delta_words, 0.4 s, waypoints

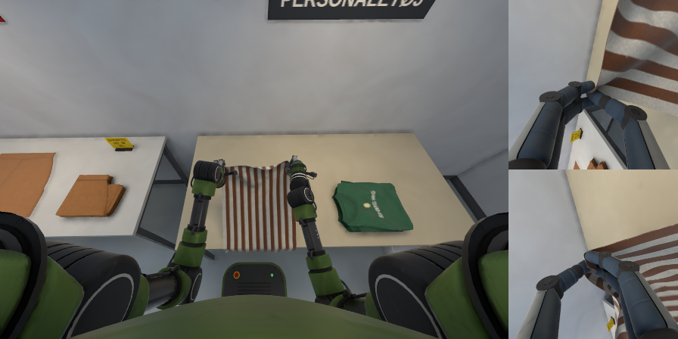R 176 704 476, -1 67 74, -13 74 -66, 0, tips 0 -7 143, 12 -2 144, -12 3 146. L -155 704 467, -2 56 83, 14 82 -55, 0, tips 0 2 141, 12 -6 145, -12 -2 143. Base. Head 0 57. Camera 1829, 0 84 54, 100 0 0

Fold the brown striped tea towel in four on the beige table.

R right 3 down 10 away 40 tipnear 2t500526484i500482489m500477487 L down 10 away 40 tipnear 1t500480487i500520489m500514491 B500500500 E499500
